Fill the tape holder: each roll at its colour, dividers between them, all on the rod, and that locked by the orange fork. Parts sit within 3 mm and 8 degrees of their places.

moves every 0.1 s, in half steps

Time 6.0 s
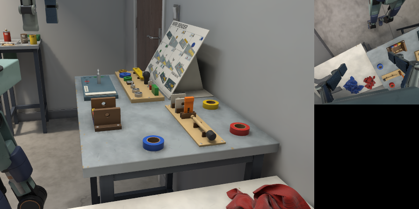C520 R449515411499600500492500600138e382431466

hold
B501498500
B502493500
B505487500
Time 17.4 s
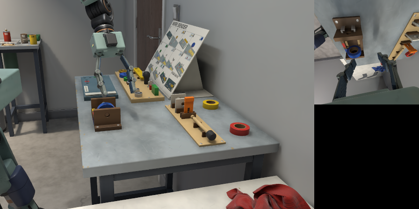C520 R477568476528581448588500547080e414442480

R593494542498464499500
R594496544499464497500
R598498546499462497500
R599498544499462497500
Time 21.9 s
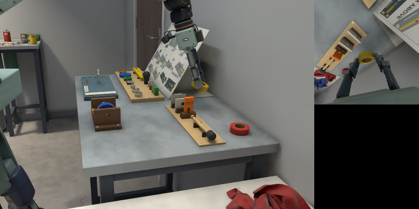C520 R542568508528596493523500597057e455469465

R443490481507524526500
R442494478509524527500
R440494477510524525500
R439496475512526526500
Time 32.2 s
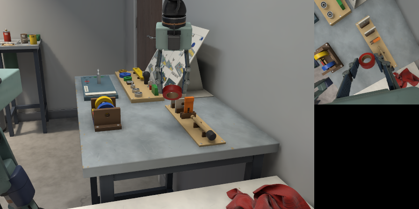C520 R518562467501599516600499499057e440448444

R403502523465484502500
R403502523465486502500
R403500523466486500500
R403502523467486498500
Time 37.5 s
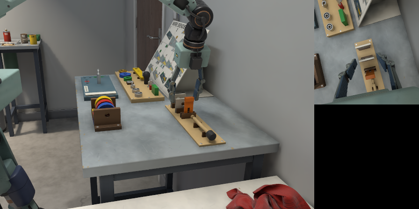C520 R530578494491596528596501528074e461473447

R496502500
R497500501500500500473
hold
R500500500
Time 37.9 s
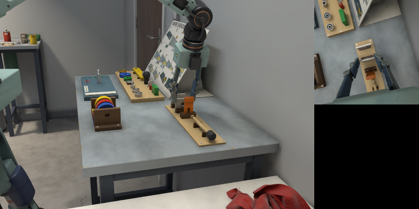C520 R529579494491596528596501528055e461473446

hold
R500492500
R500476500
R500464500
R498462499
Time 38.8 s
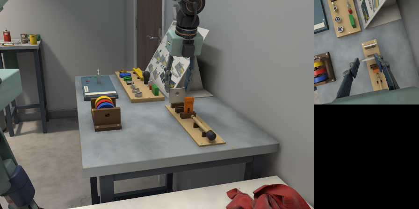C520 R524569492492596528596500528055e454462443

R408480465
R404482466
R404482466
R404484466
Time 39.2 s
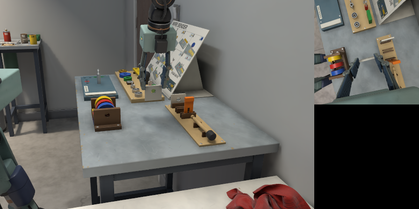C520 R504565484492596528596500527055e439447438

R406484466
R404484466
R404486466
R408488467
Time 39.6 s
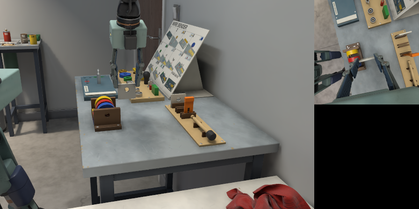C520 R483561477492596528596500527055e421437436

R421492472
R443498481
R466504487
R487502495499498502500
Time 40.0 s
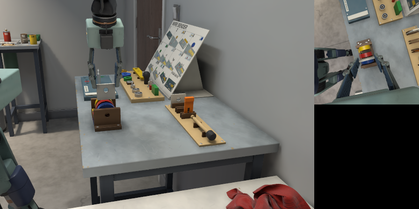C520 R468560471492596528596500528055e410433437

hold
R502500501
hold
R502508501
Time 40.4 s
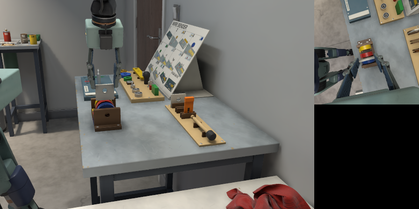C520 R467560471491596528596501528055e411433437

R502522501
R500538500
R500550500e539516481
R500548500
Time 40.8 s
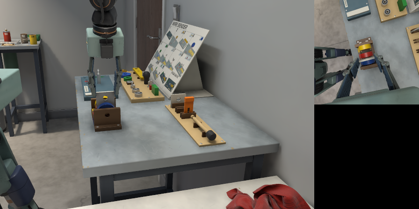C520 R467568471491596528596501528055e417435435

R500536500
R500522500
R500510500
hold
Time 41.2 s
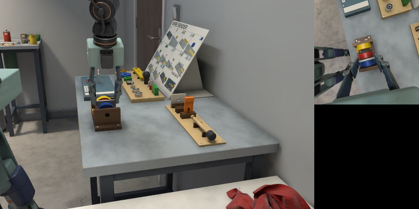C520 R468573471491596528596501528055e421438434

hold
R501500498
R501502496
R502502494
hold
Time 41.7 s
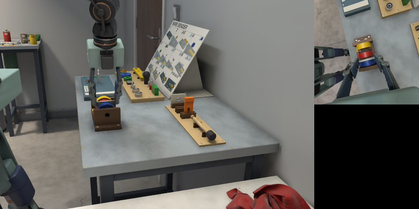C520 R468574470491596528596501528055e422438433

R501500498
hold
hold
R499500502
R499500504
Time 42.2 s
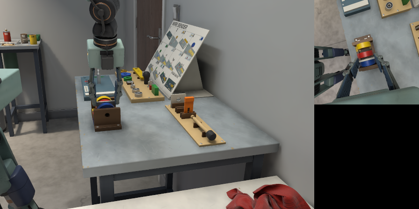C520 R468574470491596528596501528055e422438433

R499502504
hold
R499506502
R499510502
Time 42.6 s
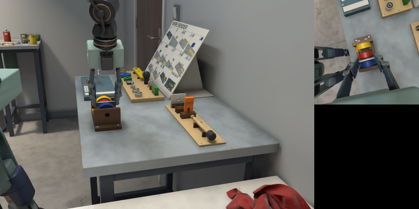C520 R467575471491596528596501528055e422438433

hold
R500502500
hold
hold
R500506500
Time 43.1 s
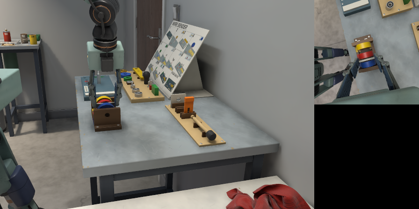C520 R468575471491596528596501528055e423438433

R500510500500500500517
R500508500
hold
hold
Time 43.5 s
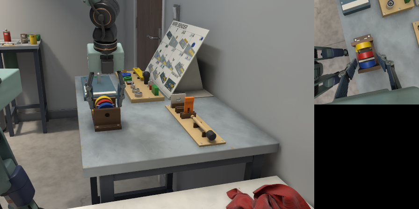C520 R468577471491596528596501528072e424439433

R499502502
R496502516494500498500
R492502531487500495500
R490506539485500494500
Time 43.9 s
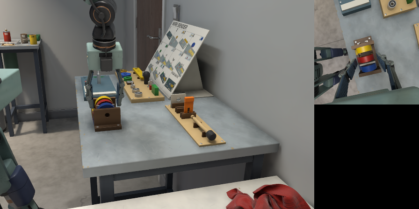C520 R467577474493597524596500528072e423438437

R490512539486500497500
R493518529490500498500
R496520522
R498512510
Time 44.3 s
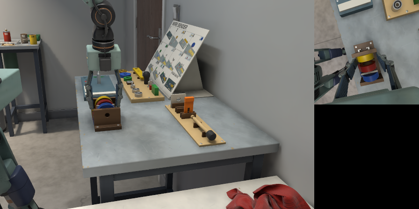C520 R465581481494599516596501528072e425439444

hold
hold
R497500501500500500494
hold
R497500501500500500480
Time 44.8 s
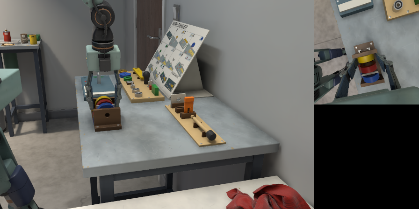C520 R464581481494599516596501528068e426439444

hold
hold
hold
R501500498
hold
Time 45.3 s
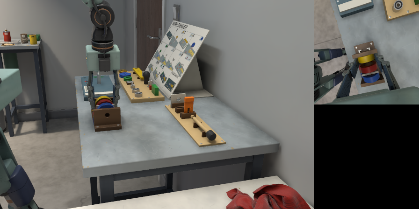C520 R464581481495599516596501528057e425439444

R501500496
R501498496
hold
R501500498
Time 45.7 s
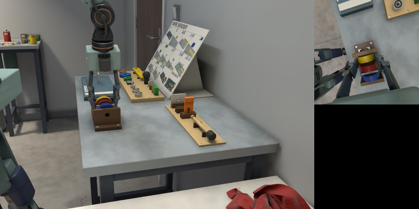C520 R465581480494598516596501528057e425439444

hold
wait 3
R499500502500500500515
hold
hold
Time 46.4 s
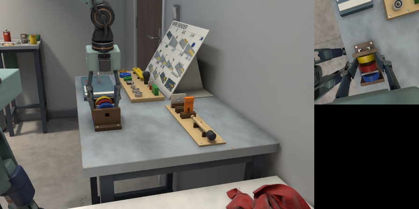C520 R464581480494599516596501528064e425439444

hold
R501496498
R500482500
R500466500
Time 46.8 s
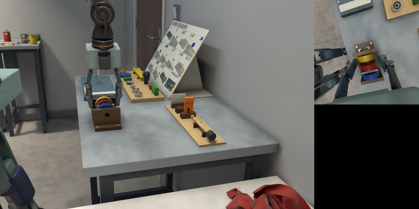C520 R464578480494598516596501528072e424438444

R498454499
R502450501500500500503
R522462509502500501503
R547478518
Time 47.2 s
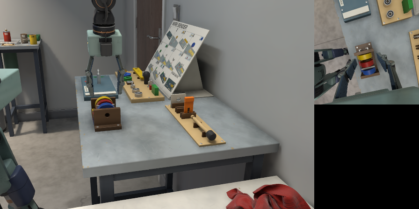C520 R468569482495598517596500528075e417435444

R573490528504500501500
R589496536504500501500
R598500539506500502500e575540501
R600500540e575544501
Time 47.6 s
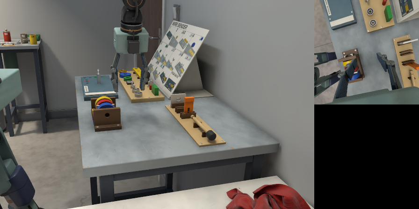C520 R487568489493598520596501528075e430442445

R600500540504500500500e568546507
R598500541506500500500
R600500540506502500500
R597500537505502498500
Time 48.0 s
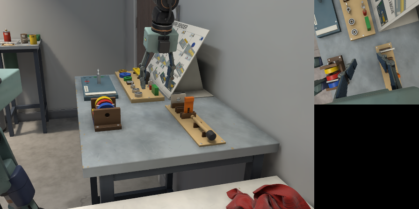C520 R508568498491597523596502528075e445453448

R583504534505500498500
R572512530
R562524523504500500500
R550534521
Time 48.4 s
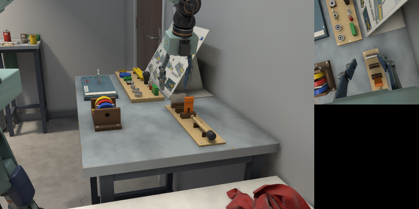C520 R523572505491596526596502529075e456466452

R532538512504502500500
R515538506
R506522500
R502506501
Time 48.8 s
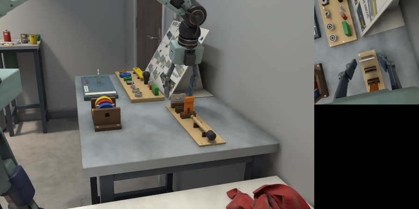C520 R526579506491596527596501528075e461473453

R500498500501500498500
hold
R500500500500500500489
hold
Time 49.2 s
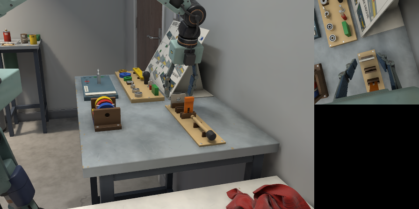C520 R526578506491596527596501528070e461473453

hold
R498500499500500500481
hold
hold
